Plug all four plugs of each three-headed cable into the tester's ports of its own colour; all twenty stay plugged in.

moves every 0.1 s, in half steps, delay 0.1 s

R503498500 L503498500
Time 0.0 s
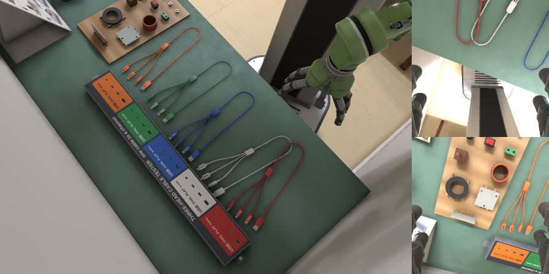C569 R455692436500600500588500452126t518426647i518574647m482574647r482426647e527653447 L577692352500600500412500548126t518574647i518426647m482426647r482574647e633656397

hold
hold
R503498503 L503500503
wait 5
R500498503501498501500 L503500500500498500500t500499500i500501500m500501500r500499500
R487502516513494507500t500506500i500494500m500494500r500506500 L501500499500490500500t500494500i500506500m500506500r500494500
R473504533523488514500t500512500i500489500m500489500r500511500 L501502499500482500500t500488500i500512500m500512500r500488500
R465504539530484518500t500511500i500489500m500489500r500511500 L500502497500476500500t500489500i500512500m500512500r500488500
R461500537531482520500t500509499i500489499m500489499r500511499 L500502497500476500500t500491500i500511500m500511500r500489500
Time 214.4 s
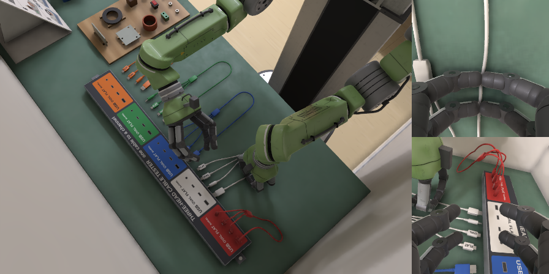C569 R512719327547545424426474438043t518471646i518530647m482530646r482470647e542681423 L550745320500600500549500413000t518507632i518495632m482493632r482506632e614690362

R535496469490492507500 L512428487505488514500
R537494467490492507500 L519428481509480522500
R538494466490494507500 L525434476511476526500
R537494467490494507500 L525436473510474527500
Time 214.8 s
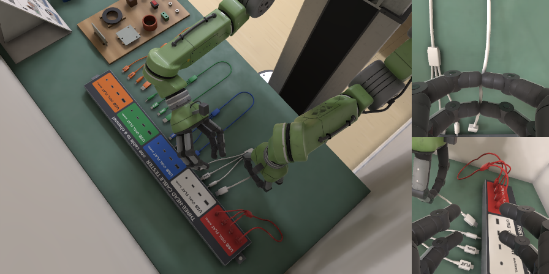C569 R519718320549542424431466436043t518471646i518530647m482530646r482470647e543683422 L552731317488599504557510419000t518507632i518495632m482493632r482506632e618689362

R537494467488492506500 L522438474510474527500
R534496470488492506500 L521444475509476524500
R521498481 L513464485507486515500
R508498493 L506484495504494505500
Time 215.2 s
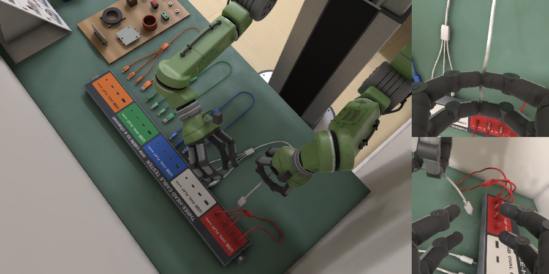C569 R526717314551539423435458436043t518471646i518530647m482530646r482470647e544683420 L556719312469595507567527431000t518507632i518495632m482493632r482506632e622689361

hold
L500500503500500500500
hold
hold
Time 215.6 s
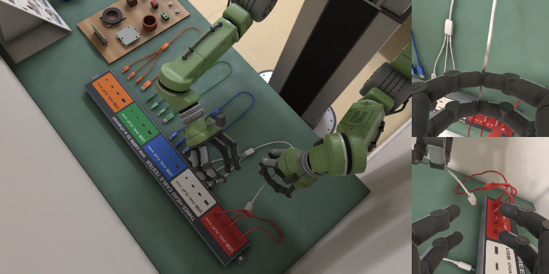C569 R526717313551538423435458436043t518471646i518530647m482530646r482470647e544683420 L556718312468595507568528432000t518507632i518495632m482493632r482506632e622689361

hold
hold
hold
R500498503 L499500502
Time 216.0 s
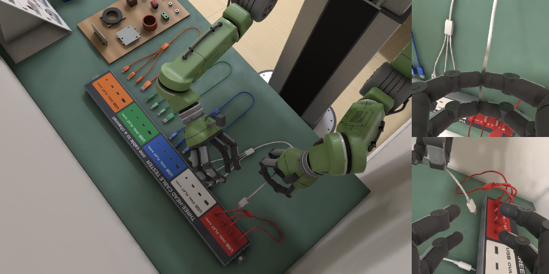C569 R526717313551538423435458436043t518471646i518530647m482530646r482470647e544683420 L556718312468595507568528432000t518507632i518495632m482493632r482506632e622689361

hold
hold
R502500501499500502500
hold
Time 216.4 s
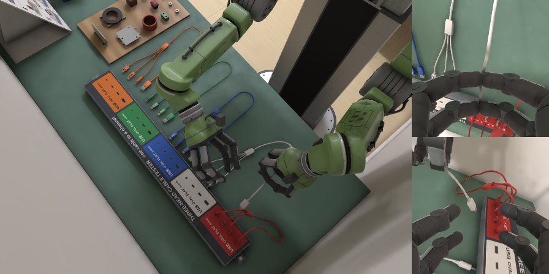C569 R526717313551538423435458436043t518471646i518530647m482530646r482470647e544684420 L556718312468595507568528432000t518507632i518495632m482493632r482506632e622689361

R514506495493504502500
R535514483482510504500
R553524475472514507500
R560526472470514507500
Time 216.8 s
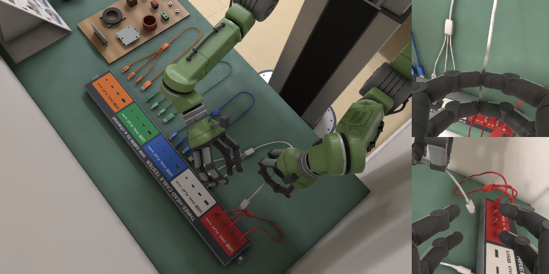C569 R530719311547533418434452442043t518471646i518530647m482530646r482470647e548687424 L556718312468595507568528432000t518507632i518495632m482493632r482506632e622689361

R557526473470514507500
R547522470474512505500
R535518469481510506500
R527510467488508503500
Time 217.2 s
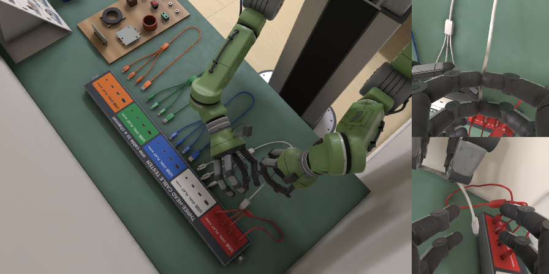C569 R541724304538519410432439459043t518471646i518530647m482530646r482470647e552692426 L556718312468595507568528432000t518507632i518495632m482493632r482506632e622689361

R516506475493504502500
R508500489
hold
hold
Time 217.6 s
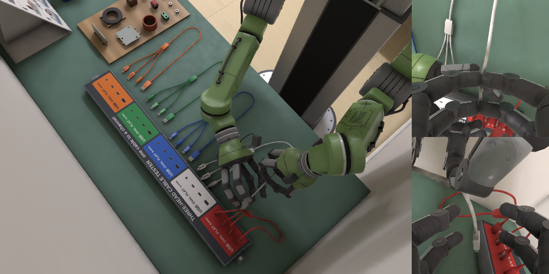C569 R543725300536515408432436463043t518471646i518530647m482530646r482470647e552692425 L556718312468595507568528432000t518507632i518495632m482493632r482506632e622689361

hold
R502500504
R504502508
R504502508498500499500
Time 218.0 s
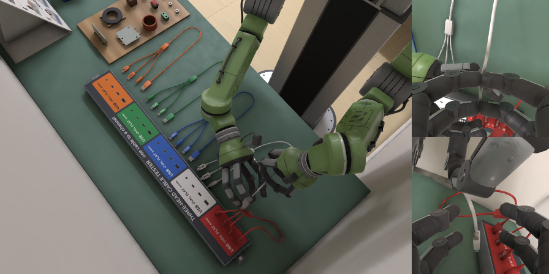C569 R544725301536515408432436463043t518471646i518530647m482530646r482470647e552692425 L556718312468595507568528432000t518507632i518495632m482493632r482506632e622689361

hold
hold
hold
R499504494
R501508488
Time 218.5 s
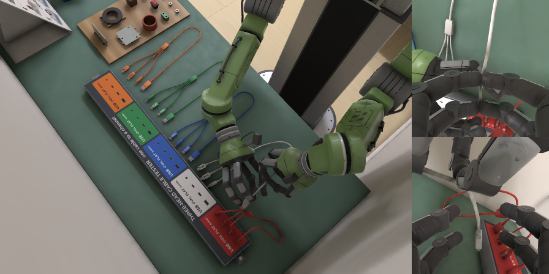C569 R544726301536515408432437464043t518471646i518530647m482530646r482470647e552693425 L556718312468595507568528432000t518507632i518495632m482493632r482506632e622689361

R502506491
R501504498
hold
hold
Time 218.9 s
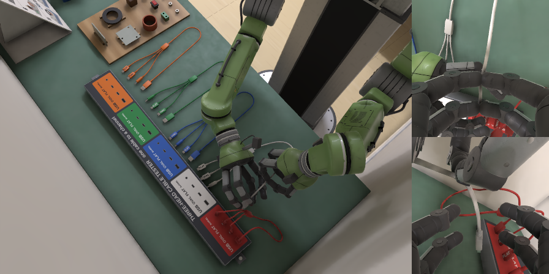C569 R544727299536515408432437464043t518471646i518530647m482530646r482470647e552693424 L556718312468595507568528432000t518507632i518495632m482493632r482506632e622689361

Rt500509500i500491500m500491500r500508500
Rt500518500i500484500m500487502r500514501
Ri500484500m500486502r500514501
Ri500488500m500485500r500515500
Rm500488499r500511499
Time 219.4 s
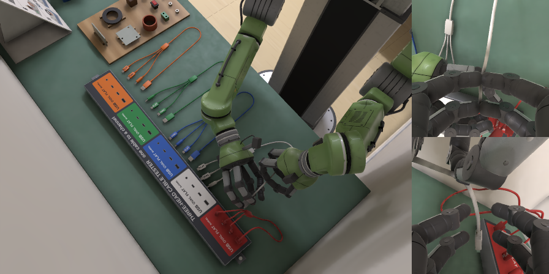C569 R544727299536515408432437464013t518487646i518516647m482518648r482482648e552693424 L556718312468595507568528432000t518507632i518495632m482493632r482506632e622689361

hold
hold
Rm500495498r500506498
Rm500492497r500508498
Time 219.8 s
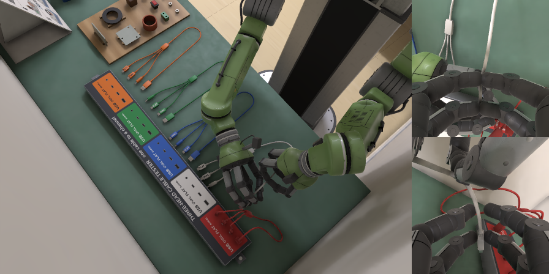C569 R544727299536515408432437464007t518488646i518512647m482511648r482489647e552693424 L556718312468595507568528432000t518507632i518495632m482493632r482506632e622689361

Rm500490496r500511497
Rm500489495r500512496
Rm500487494r500513494
Rt500489500i500511499m500499497r500501497
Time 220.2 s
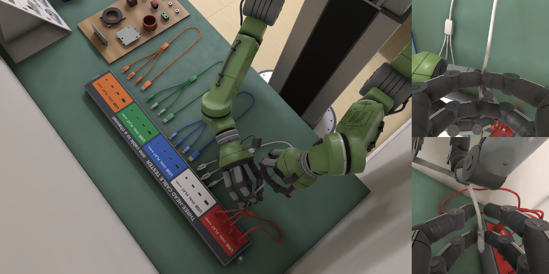C569 R544727299536515408432437464007t518489646i518512647m482510647r482491648e552693424 L556718312468595507568528432000t518507632i518495632m482493632r482506632e622689361

Rt500487501i500513500m500505498r500495498
Rt500489500m500511498r500489498
Rm500515499r500485500
Rm500508502r500492502
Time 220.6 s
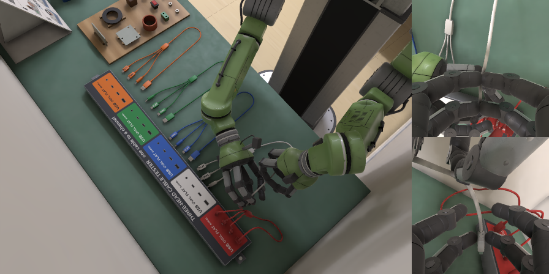C569 R544727299536515408432437464031t518476647i518523647m482516645r482485645e552693424 L556718312468595507568528432000t518507632i518495632m482493632r482506632e622689361

Rm500500502r500499502
Rr500504501
Rm500495500
hold
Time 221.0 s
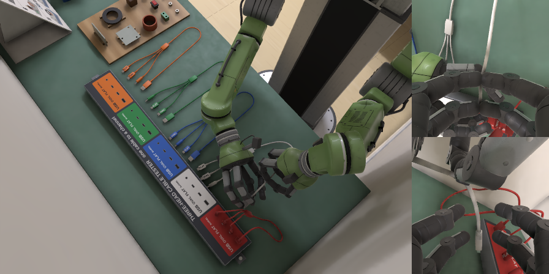C569 R544727299536515408432437464033t518476646i518524647m482520647r482481647e552693424 L556718312468595507568528432000t518507632i518495632m482493632r482506632e622689361

hold
R501496506
R502494511
R502494511
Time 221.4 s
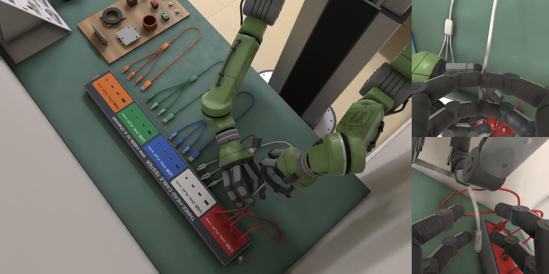C569 R544726300536515408432437464033t518476646i518524647m482518647r482482647e552693425 L556718312468595507568528432000t518507632i518495632m482493632r482506632e622689361

hold
hold
hold
Rt500513500i500487500m500490500r500510499
hold
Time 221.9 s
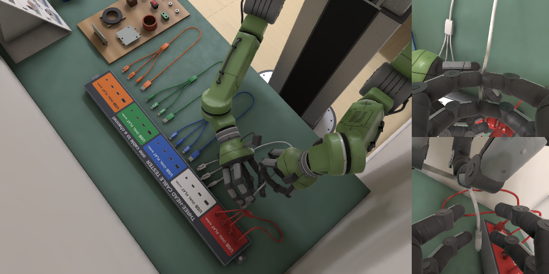C569 R544726301536515408432437464029t518478647i518523647m482517647r482483647e552693425 L556718312468595507568528432000t518507632i518495632m482493632r482506632e622689361

hold
Rr500504500
Rm500495498r500505499
Rm500492498r500508499
